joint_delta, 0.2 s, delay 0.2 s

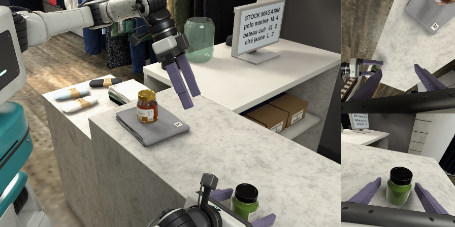R joints 42 16 -52 72 -119 28 -23, 650 49 28, 58 69 -43, 77 -64 0, 104. L joints 81 65 -66 115 -97 79 -137, 507 250 203, 41 -22 -88, 15 97 -18, 100. Torso joints 391. Camera 524 -512 594, -8 86 -50, 100 9 0

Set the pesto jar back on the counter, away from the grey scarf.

R468567523617462538562500
